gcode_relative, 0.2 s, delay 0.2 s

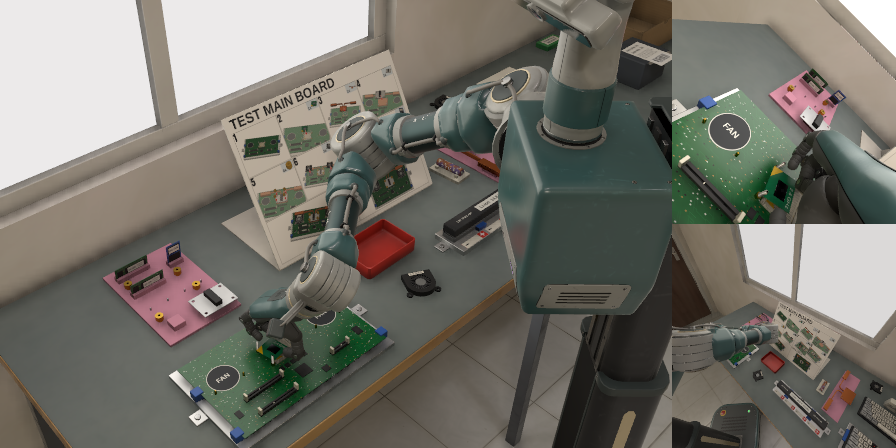R 438 -81 830, 0 1 -100, 82 -57 0, 29, tips 16 16 107, 16 77 108, 6 43 74, -10 40 66, -21 39 60. Base. Camera 320 800 1802, 1 -78 -63, -100 -1 0

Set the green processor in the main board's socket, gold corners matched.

G91 G1 X0.7 Y0.0 Z-1.0
